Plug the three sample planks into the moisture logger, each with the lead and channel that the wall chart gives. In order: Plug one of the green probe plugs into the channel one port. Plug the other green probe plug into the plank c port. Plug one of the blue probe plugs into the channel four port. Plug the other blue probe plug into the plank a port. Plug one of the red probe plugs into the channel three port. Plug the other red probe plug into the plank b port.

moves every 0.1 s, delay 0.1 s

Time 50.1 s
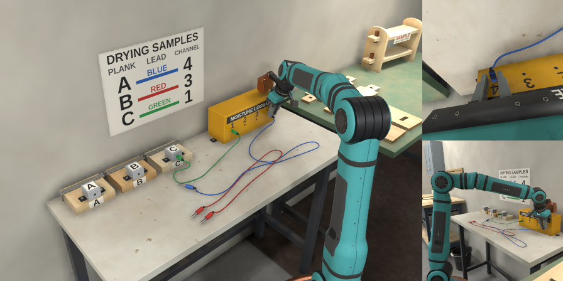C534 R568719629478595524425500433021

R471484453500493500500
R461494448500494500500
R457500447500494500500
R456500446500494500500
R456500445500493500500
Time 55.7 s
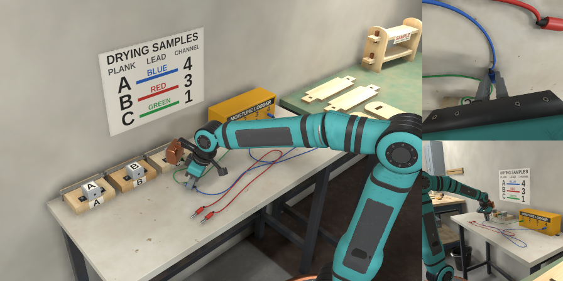C534 R484730524470595511465500406013

R471466478500511500500
R459477469500512500500
R450489463500511500500
R447495461500511500500
R447496461500510501500
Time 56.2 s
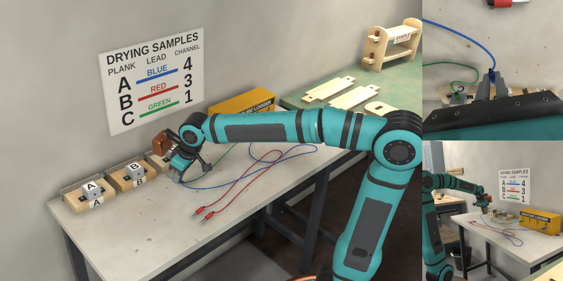C534 R470720514472595516450501413013

R447496461500510501500
R448495461500510501500
R448495461500510501500
R448495461500511501500
R448496461499510501500
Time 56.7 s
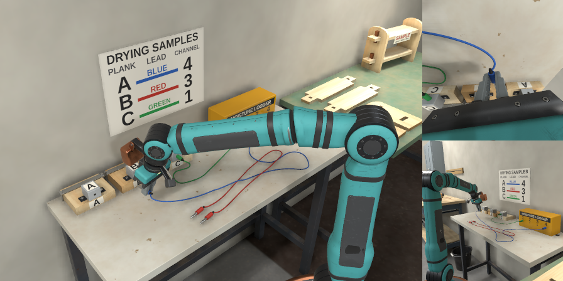C534 R447718498475594521437501422013

R448498465499510500500
R449500471499510500500
R454506488500509500500
R462511503500507501500
R473512514500505501500
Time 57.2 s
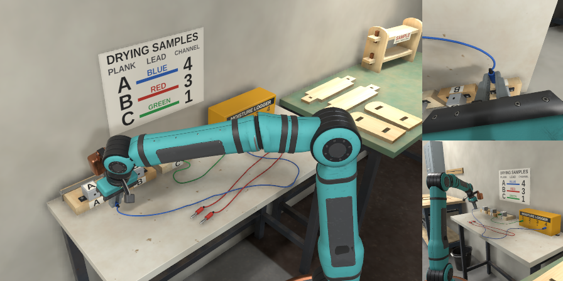C534 R425719486478595524427501432013

R482510516
R491505511500502500500
hold
hold
hold
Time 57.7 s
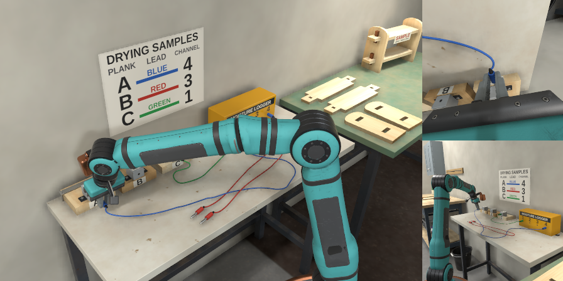C534 R418723491479595525424500435013

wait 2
R499498502501500501500
R497498505
R495498507
R495499508
R494498508
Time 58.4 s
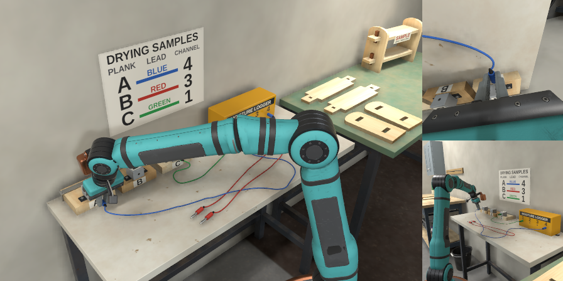C534 R417723493479594525424500435013

R493498509
R492498510
R491499512
R490499513
R489499513
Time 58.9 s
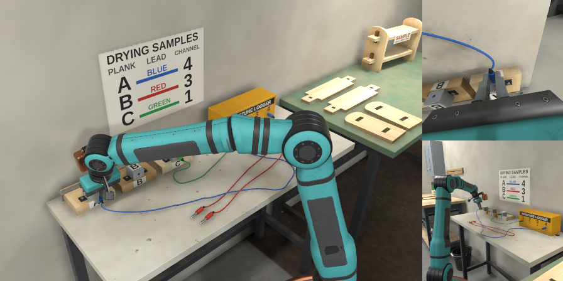C534 R413723497479594525424500435013

R492499510
R495499507
R498499503
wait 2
R500499500
R502499499
hold
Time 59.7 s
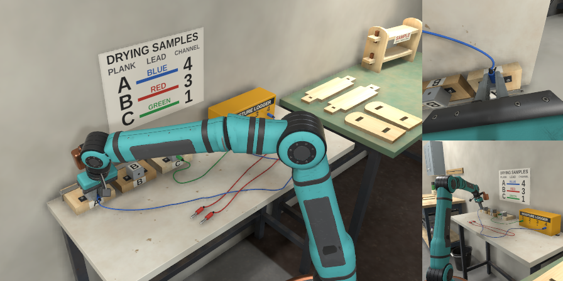C534 R412723499479595525424500435013

R502499499
hold
hold
R502499499500500500510
R502499499500500500508
hold
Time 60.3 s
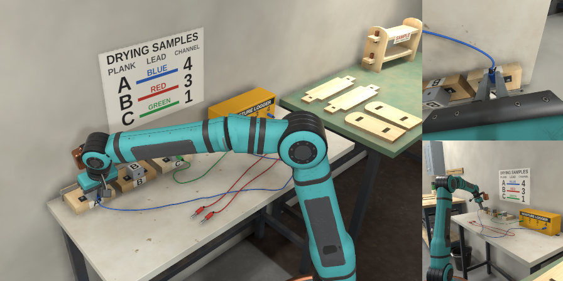C534 R412723499478594525424500435023

hold
R502494498500499500500
R504486496500497500500
R510477493500492500500
R518471491500487500500
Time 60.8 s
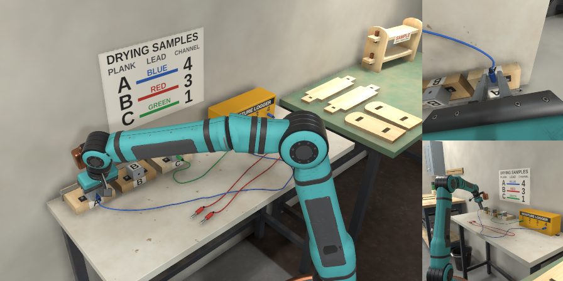C534 R413720498478594525426500433021

R528474491500482500500
R535484494500479501500
R539494497500477501500
R541499499500476500500
R542500500500476500500
